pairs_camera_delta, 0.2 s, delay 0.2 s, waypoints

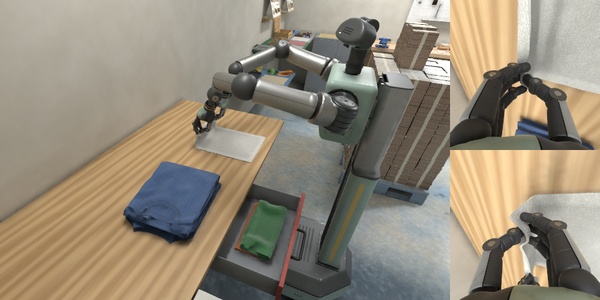R -62 -200 1524, -36 68 63, 85 52 -8, 0, tips 0 -5 143, 23 2 144, 0 12 147, -23 4 145. L -133 -104 1379, -37 69 63, 84 54 -10, 0, tips 0 4 143, 23 0 143, 0 -13 148, -23 -2 144. Base. Camera 1635, 3 -83 -55

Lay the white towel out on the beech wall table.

R: position x=+40 y=+4 z=-21 rotation rx=+1.5 ry=-2.0 rz=+3.1 thumb thumb_x=+0 thumb_y=+7 thumb_z=-4 index index_x=+0 index_y=+0 index_z=+0 middle middle_x=+0 middle_y=-10 middle_z=-4 ring ring_x=+0 ring_y=-1 ring_z=-1 | L: position x=+40 y=+4 z=-21 rotation rx=+1.0 ry=-1.0 rz=+3.4 grip=-1 thumb thumb_x=+0 thumb_y=-8 thumb_z=-4 index index_x=+0 index_y=-3 index_z=+1 middle middle_x=+0 middle_y=+14 middle_z=-5 ring ring_x=+0 ring_y=+0 ring_z=+0 | base forward=+1 left=+0 turn_left=+0.0
